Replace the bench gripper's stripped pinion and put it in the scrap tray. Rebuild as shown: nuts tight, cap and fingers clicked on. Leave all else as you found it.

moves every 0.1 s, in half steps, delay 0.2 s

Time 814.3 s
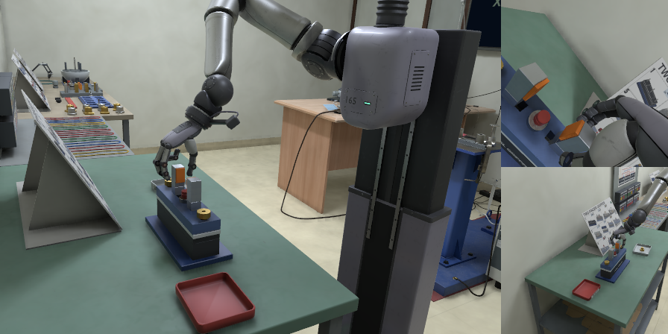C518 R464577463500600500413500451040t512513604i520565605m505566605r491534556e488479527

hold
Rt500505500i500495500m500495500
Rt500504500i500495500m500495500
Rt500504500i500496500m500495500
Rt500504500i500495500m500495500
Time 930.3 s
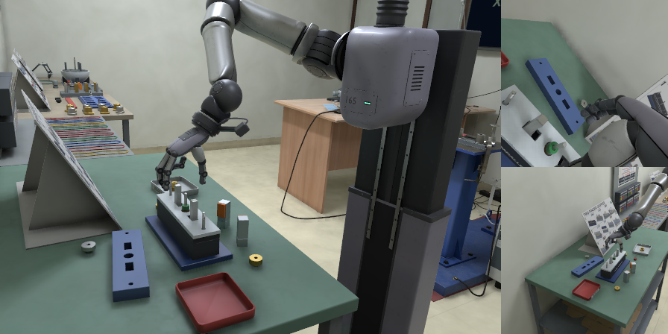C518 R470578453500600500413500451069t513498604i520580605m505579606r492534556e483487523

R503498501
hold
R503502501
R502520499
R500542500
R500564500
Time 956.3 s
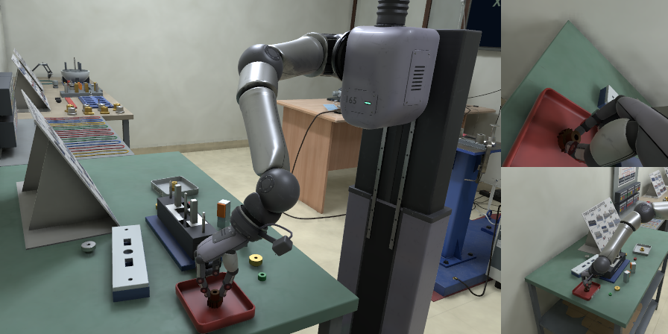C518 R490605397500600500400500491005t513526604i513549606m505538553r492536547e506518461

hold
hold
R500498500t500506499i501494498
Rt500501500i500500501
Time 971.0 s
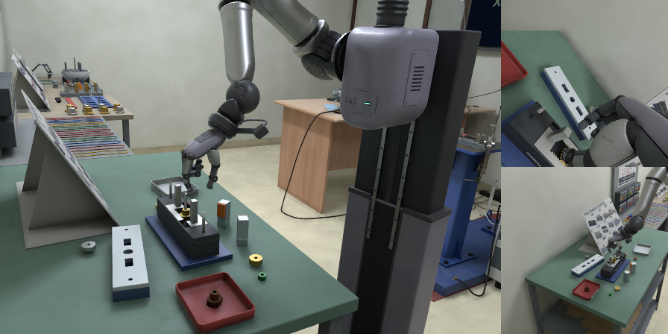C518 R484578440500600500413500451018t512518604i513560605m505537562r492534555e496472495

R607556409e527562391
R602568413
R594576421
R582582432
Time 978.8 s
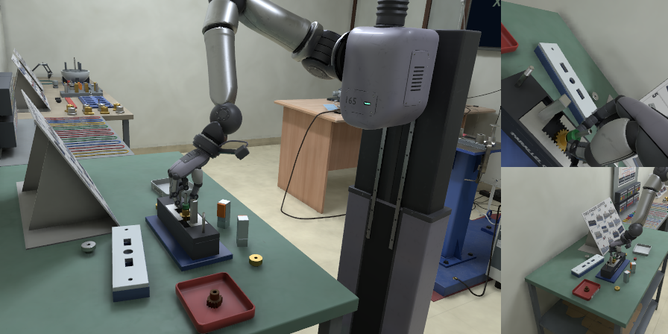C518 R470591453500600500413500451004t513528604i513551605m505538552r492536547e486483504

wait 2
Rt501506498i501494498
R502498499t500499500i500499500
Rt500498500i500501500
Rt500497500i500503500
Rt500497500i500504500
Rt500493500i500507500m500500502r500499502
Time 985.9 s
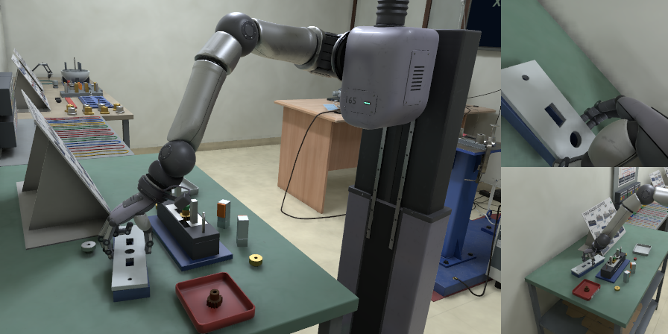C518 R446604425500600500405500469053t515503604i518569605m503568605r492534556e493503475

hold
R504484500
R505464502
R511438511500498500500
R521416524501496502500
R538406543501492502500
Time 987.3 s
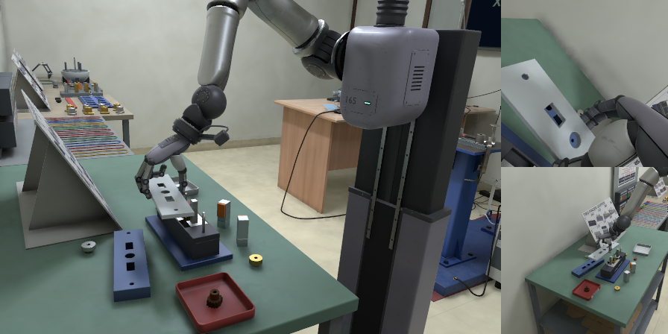C518 R464578447500600499411499455053t516502604i518568605m503568605r492534556e494472499

R527518528500492500500
R514518513500496500500
hold
R504504500
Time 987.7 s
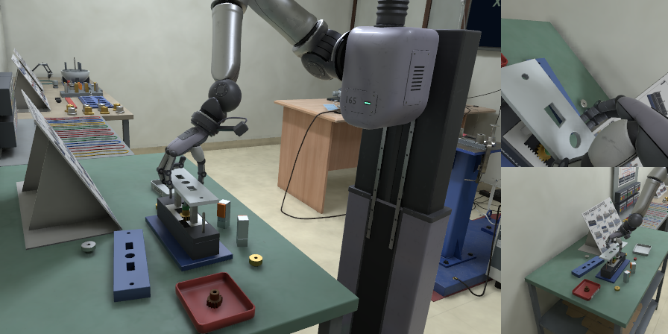C518 R469579453500600499413500451053t516502604i518568605m503568605r492534556e492473506

hold
hold
hold
R498500496503496501500
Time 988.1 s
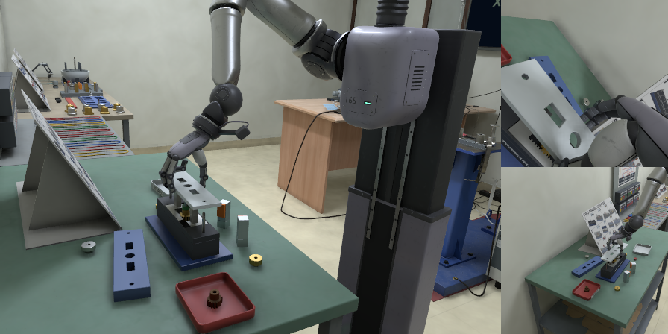C518 R469580453500600499413500451053t516502604i518568605m503568605r492534556e491473506

R496502495505492502500
R496502495505492502500
R498502496
R499502498
R502506499
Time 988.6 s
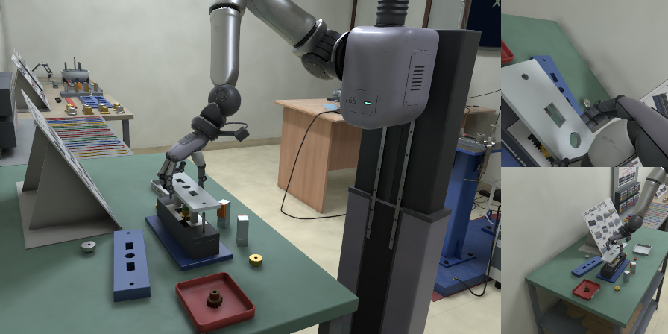C518 R469581453500600502415501448053t516502604i518568605m503568605r492534556e492473504

R502510499
R502514499
R502516499
R502516499
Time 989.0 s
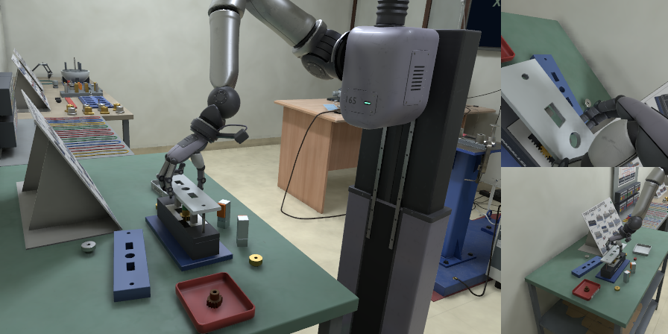C518 R468582452499600502415500447053t516502604i518568605m503568605r492534556e491475504

R504512498
hold
hold
R502498499
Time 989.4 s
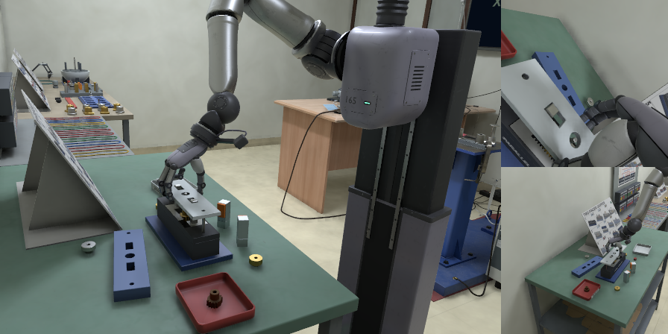C518 R468585452499600502415501447053t516502604i518568605m503568605r492534556e490477503

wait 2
R502508499
R502518499
R502526499
R502530499
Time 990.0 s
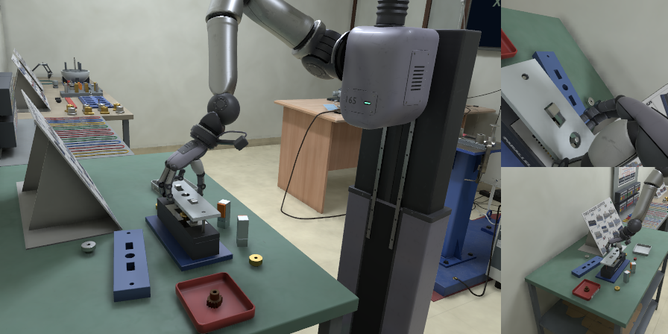C518 R468587452499600502415501448053t516502604i518568605m503568605r492534556e489478503

R502530499
R504532500
R502528499
R502524499
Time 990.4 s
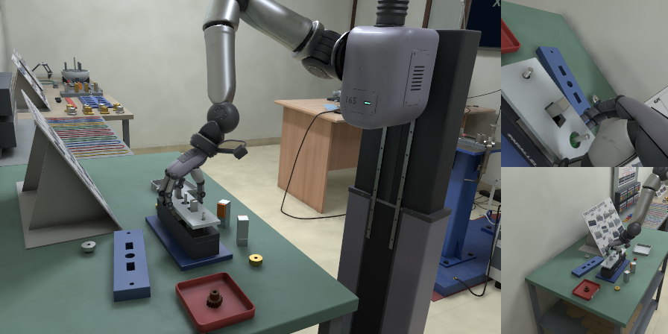C518 R468591452499600502415501447053t516502604i518568605m503568605r492534556e487482502

R502516499
hold
hold
hold
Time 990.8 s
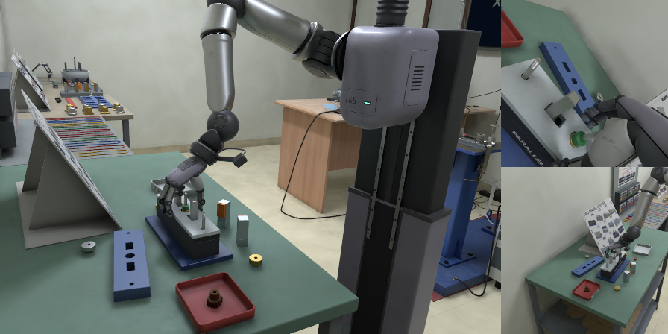C518 R468594452499600502415500447053t516502604i518568605m503568605r492534556e486485501

Rt500511500i499501500m500502500
Rt500504500i500501500m500501500
Rt500499500
R502498499t500497500i500501500m500501500
Rt500496500i500502500m500502500
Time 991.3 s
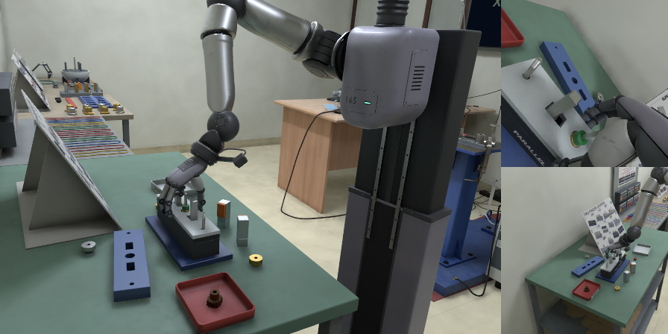C518 R468594452499600502415500447056t516502604i518570605m503570605r492534556e486485501

Rt500495500i500503500m500503500
Rt499495500i501509500m501509500
Rt498499500
Rt498502500i501506500m501506500
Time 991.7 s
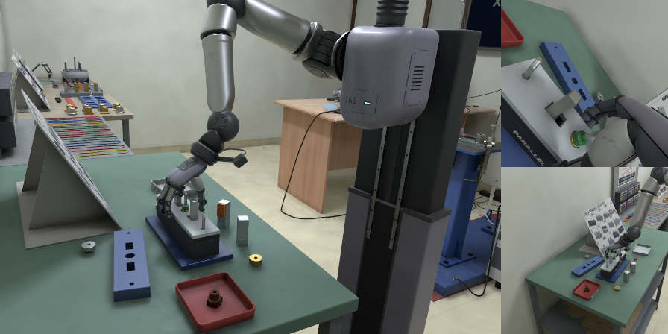C518 R468594453499600502415501447065t515496604i518574605m503574605r492534556e486485501

R502494499t498502500m501503500
R502474499i501501500
R502450499
R502428499
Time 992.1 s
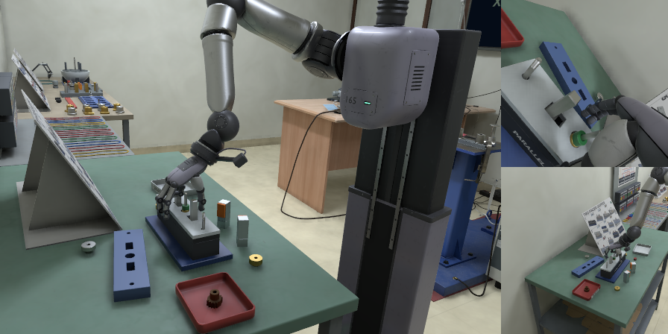C518 R468593452500600502415501447070t513498604i520580605m505580605r492534556e486484501

R502420499e534432518
R496426491500502500500
R488442481500504500500
R470466461500510500500
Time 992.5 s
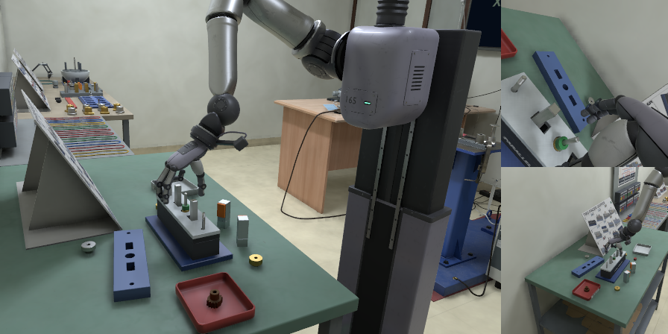C518 R468583452499600502415500448070t513498604i520580605m505580605r492534556e491475504

R452488438498516501500
R436514416498520501500
R427534405497524499500
R425554401497524499500e507578393
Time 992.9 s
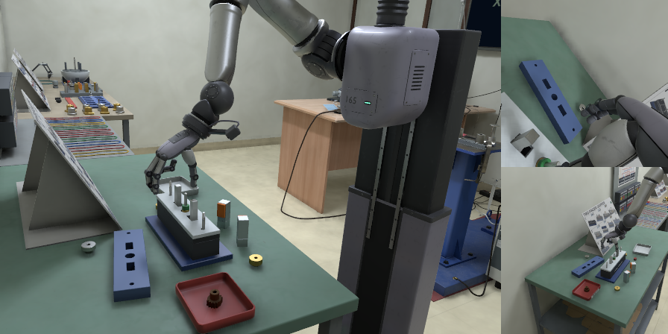C518 R462579445499600501411500454070t513498604i520580605m505580605r492534556e494473495

R430568406498522501500e500598404
R444578420498518501500
R456582438498514501500
R472576460498510501500
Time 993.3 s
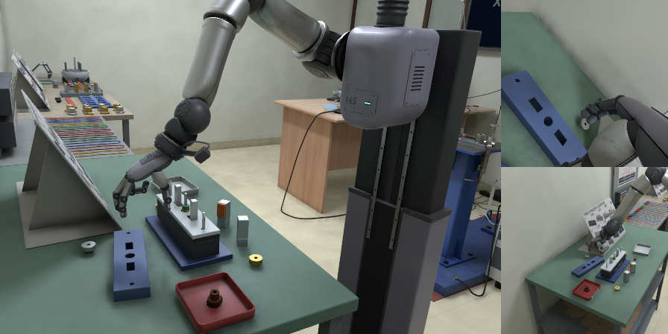C518 R450589430500600501406501465070t513498604i520580605m505580605r492534556e495486480

R484564477
R493542490499504503500
R498522496
hold
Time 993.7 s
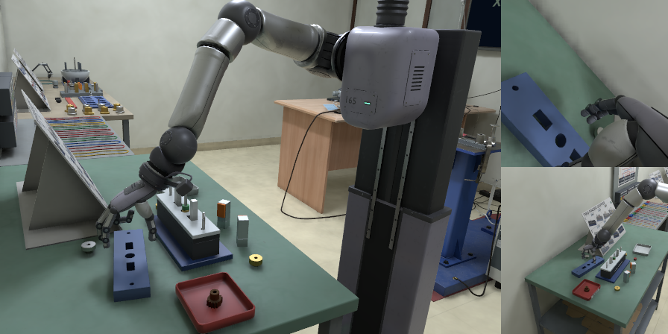C518 R447600425501600500405501469070t513498604i520580605m505580605r492534556e494499475

hold
hold
R504512500
R506526499500502500500
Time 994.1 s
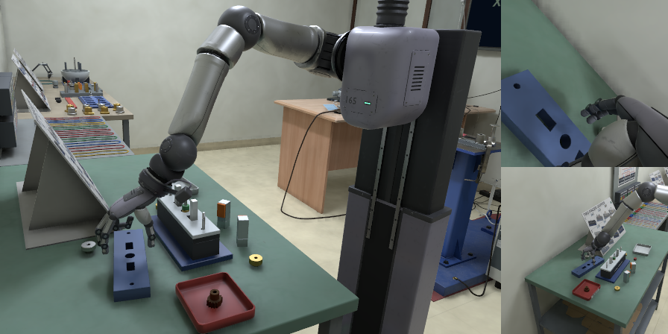C518 R446601425500600500405500470070t513498604i520580605m505580605r492534556e494500474

R506536499
R504538500
R503528501
hold
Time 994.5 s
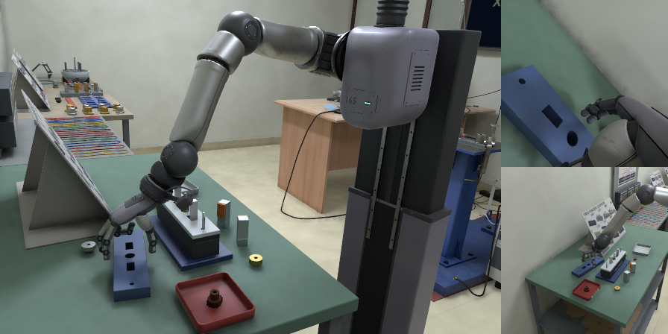C518 R447606425500600500404500470070t513498604i520580605m505580605r492534556e494504473

R502504499
hold
hold
hold
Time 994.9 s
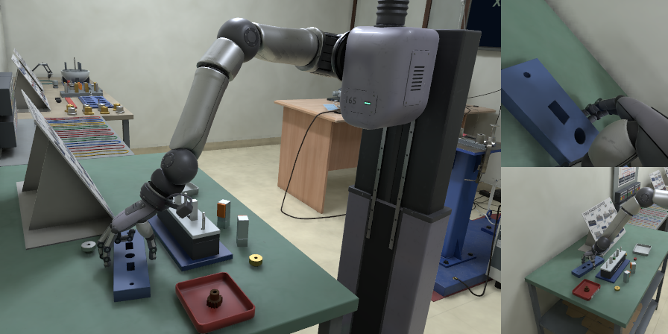C518 R447608425500600500404500470070t513498604i520580605m505580605r492534556e494506473

Rt502512500i498492500m498491500
hold
Rt501510500i498492500
Rt501507500m500496500
Rt501511500i499493500m500493499
Rt502515500i499490500m501491499
Rt502519500i499489500m501489499
Rt502522499i500488500m501488499
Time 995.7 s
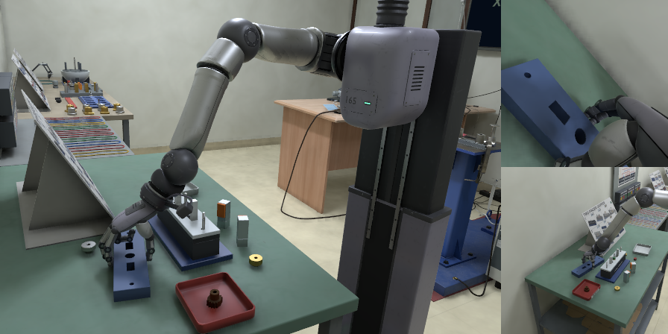C518 R447608425500600500405500470055t514505605i517572605m504572606r492534556e494506473

Rt502526497i500488499m500488498
Ri500487499
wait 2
R503482501
R505460502
R509428507500498500500
R516402517500496500500
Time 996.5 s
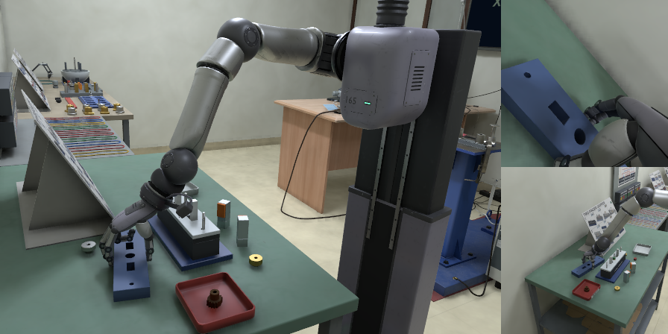C518 R447607425500600500405500470054t515506605i518572605m503572606r492534556e494505473

R530384535500492500500
R544382553500490500500
R558388571500486500500
R571400585500482500500
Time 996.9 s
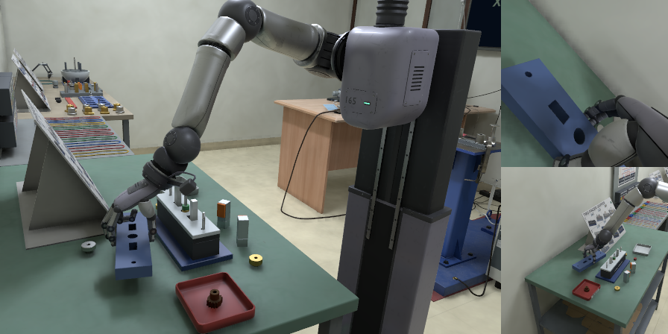C518 R449593428500600500405500468054t516506605i518572605m503572606r492534556e495488478

R576418592500480500500
R580438592500480500500
R575460585500480500500
R566480574502482499500
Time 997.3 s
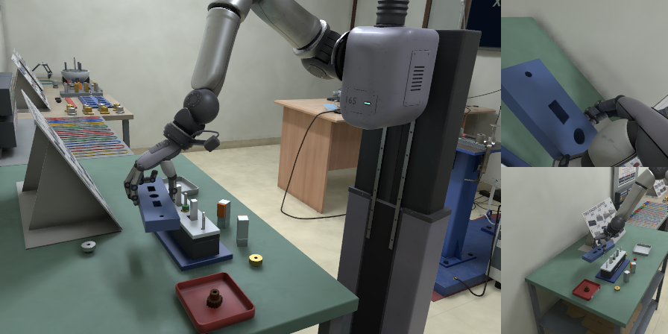C518 R459578440500600500408499460054t516506605i518572605m503572606r492534556e497472492

R549502553
R531518532502492499500
R517520514
hold
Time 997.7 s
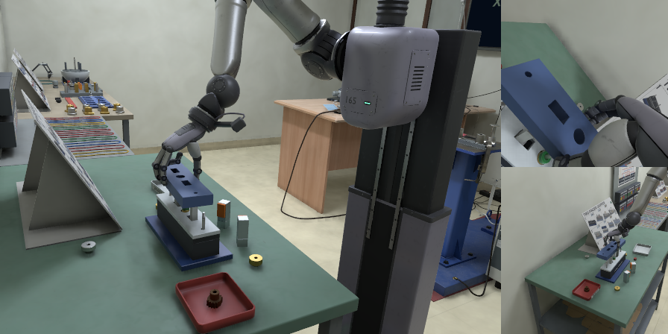C518 R469576452500600500412500452054t516506605i518572605m503572606r492534556e495469503

hold
hold
R503496501
hold
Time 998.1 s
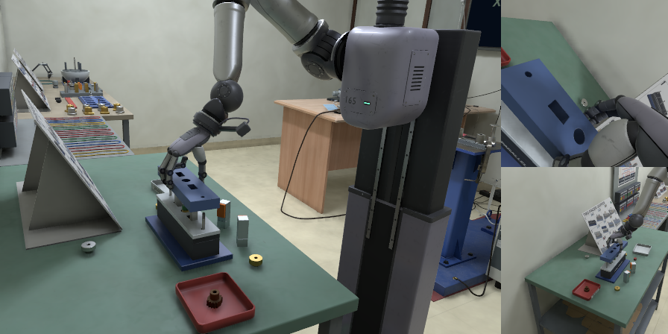C518 R470578453500600500413500451054t516506605i518572605m503572606r492534556e494470503

R503496501499500498500
R501496502498496496500
R499498503498492494500
R499498503498492494500
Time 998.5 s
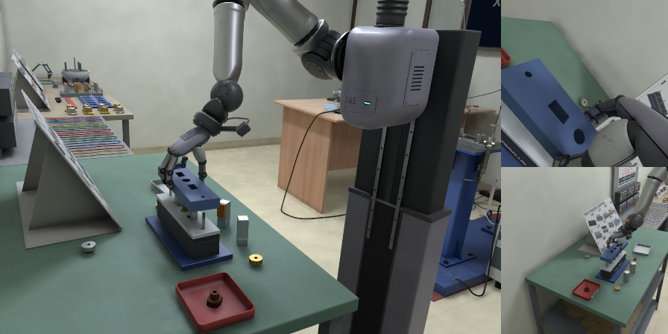C518 R470578453501600500413501450054t516506605i518572605m503572606r492534556e494470504

hold
R502500499
R504504498
R504510498
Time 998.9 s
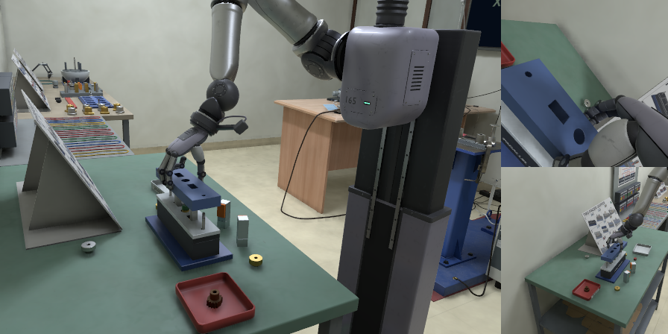C518 R469579454503600499415502447054t516506605i518572605m503572606r492534556e493471506

R504512498
R502514499
R502514499
hold
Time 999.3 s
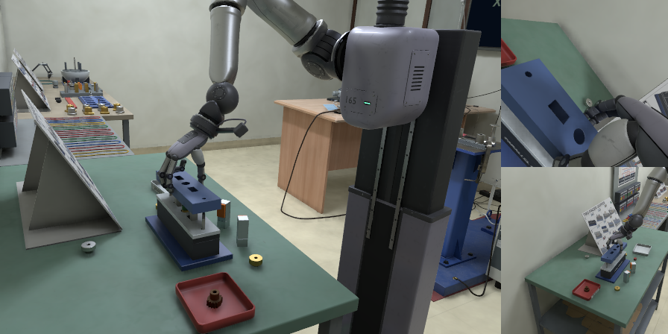C518 R469581453503600499415502447054t516506605i518572605m503572606r492534556e492472505

hold
hold
hold
R504508500e490516507
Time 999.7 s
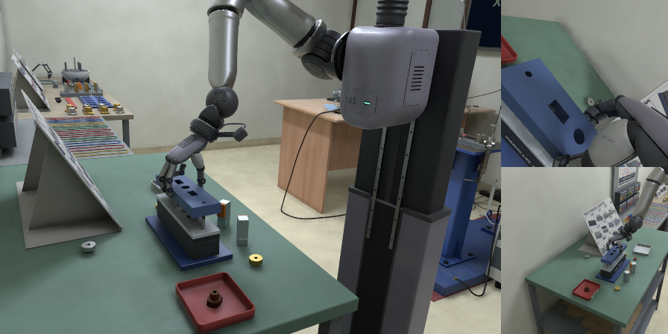C518 R469582453503600499415502447054t516506605i518572605m503572605r492534556e491474505

R504520500e483526507
R503530501e480534504
R502532499e482534499
R503530501e483532496
R503526501e486528497
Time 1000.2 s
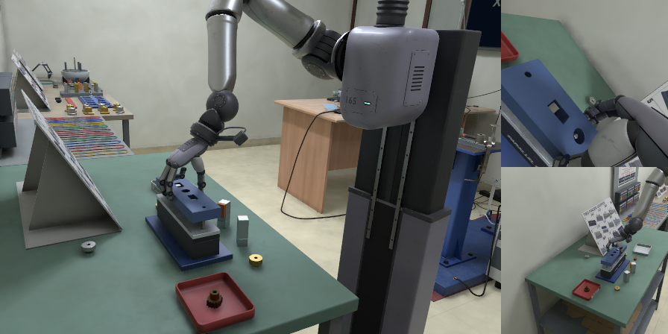C518 R469586453503600499415502447054t516506605i518572605m503572605r492534556e488478506

R503516501e490518498
Re495512498
hold
hold
